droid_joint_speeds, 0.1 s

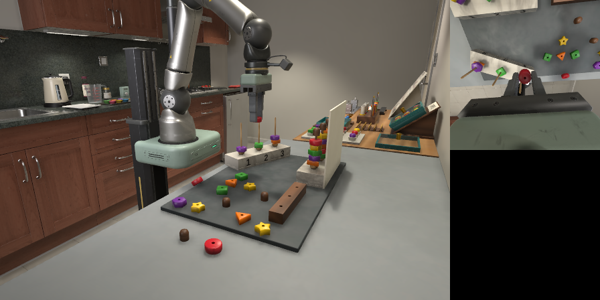R joints -11 11 -33 113 7 57 -23, 441 -136 173, 0 0 -100, -3 -100 0, 26. Torso joints 501. Base. Camera 761 -892 314, -47 84 -28, 87 49 -2

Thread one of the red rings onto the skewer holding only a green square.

[-0.38, -0.40, 0.19, 0.12, -0.27, 0.20, 0.69, 0.78, 0.000, 0.000, 0.000, 0.00]
